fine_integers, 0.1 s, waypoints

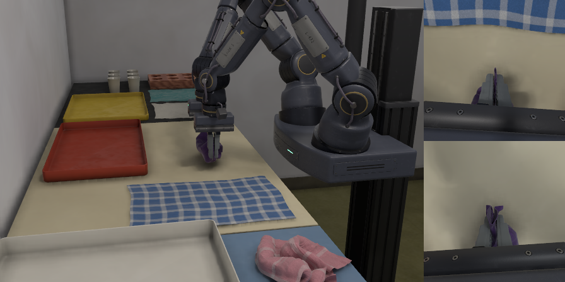R 403 -131 55, 2 0 -100, -100 4 -2, 7. L 412 42 55, 1 0 -100, 100 -4 1, 4. Base. Camera 676 1340 528, -19 -93 -31, -98 20 0
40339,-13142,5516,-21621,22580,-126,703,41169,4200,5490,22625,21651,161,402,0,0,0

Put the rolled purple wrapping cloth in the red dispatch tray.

46564,-14417,9114,-21068,21705,-1684,701,46387,3134,9100,21649,21124,1613,290,1,-12,6
